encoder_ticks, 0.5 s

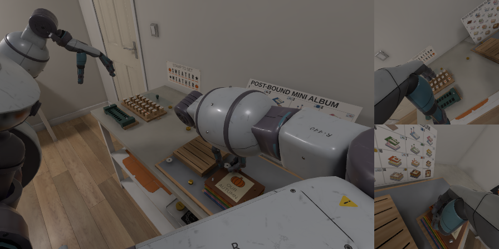R joints 146 32 -109 119 77 -105 143, 676 -103 871, 2 0 -100, 51 -86 1, 14, tips 21 41 152, 34 76 154, 9 74 154. L joints 10 78 71 125 89 -99 23, 491 526 1084, 0 0 -100, -100 0 0, 119, tips 21 14 152, 30 -130 154, 6 -130 154. Torso joints 264. Base. Camera 279 -374 1353, 53 65 -55, 76 -65 -3
3709,2411,813,3402,2926,855,3674,14,21,41,152,34,76,154,9,74,154,2163,2931,2856,3466,3063,927,2311,119,21,14,152,30,-130,154,6,-130,154,264,0,0,2048

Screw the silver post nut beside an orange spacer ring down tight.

3733,2368,777,3357,3009,837,3772,0,23,54,149,32,69,152,9,68,152,2161,2929,2855,3467,3062,929,2309,119,21,14,152,30,-130,154,6,-130,154,265,0,0,2048
